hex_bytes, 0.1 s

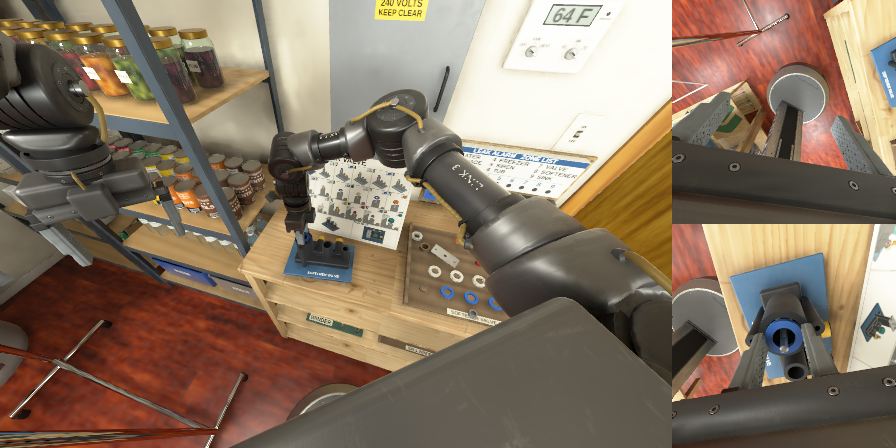R -103 548 446, 0 100 0, 15 0 99, 38. L -316 279 216, -7 99 -13, 82 13 56, 110. Head -20 48. Camera 1524, 0 74 67, 100 0 0

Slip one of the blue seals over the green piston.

80180180E800800800B3A800800800800800800000800800
